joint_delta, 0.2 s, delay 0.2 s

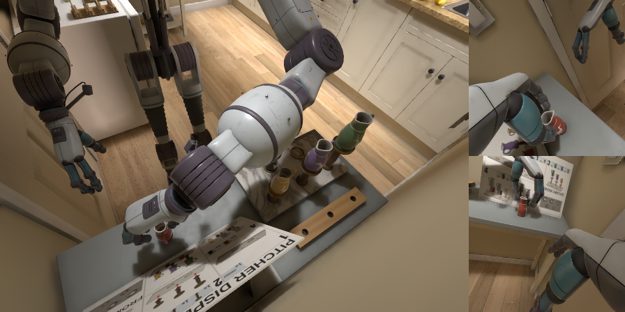R joints -36 17 16 139 22 -56 22, 300 -319 25, 10 20 -97, 97 -25 5, 119, tips 21 -14 152, 30 130 154, 6 130 155. L joints 64 15 -76 86 79 -60 -36, 576 -199 80, 0 1 -100, 12 99 1, 40, tips 21 -29 153, 29 -89 154, 6 -89 154. Torso joints 568. Base. Camera 792 -145 640, -49 30 -82, 44 89 7

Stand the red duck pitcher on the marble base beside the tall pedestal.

R500500500500500500500500t500500500i500500500m500500500 L497500499497498503497481t500492499i500508500m500508500 B500500500
